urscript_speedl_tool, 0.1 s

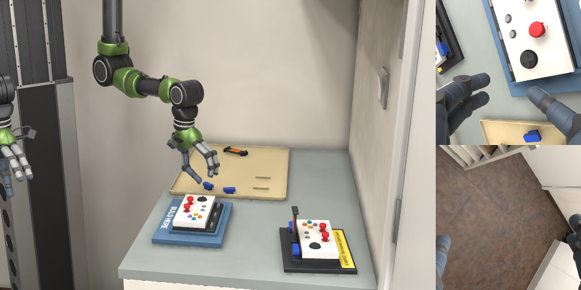R -492 530 1269, 37 82 -45, 52 -58 -63, 126, tips 0 -75 146, 12 74 147, -12 74 147. L -36 588 1474, 44 83 -35, -67 56 48, 41, tips 0 30 145, 12 -28 147, -12 -29 147. Base. Camera 1534, 0 32 95, 100 0 0

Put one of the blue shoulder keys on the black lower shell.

speedl(in_tool([0.000, 0.000, 0.000, 0.00, 0.00, 0.00]), a=5) # right
rq_move(0) # right
set_thumb([0.000, 0.000, 0.000]) # right
set_index([0.000, 0.000, 0.000]) # right
set_middle([0.000, 0.000, 0.000]) # right
speedl(in_tool([-0.083, 0.003, -0.017, 0.03, -0.06, -1.37]), a=5) # left
rq_move(171) # left
set_thumb([0.000, 0.000, 0.000]) # left
set_index([0.000, 0.000, 0.000]) # left
set_middle([0.000, 0.000, 0.000]) # left
set_base([0.000, 0.000, 0.00])
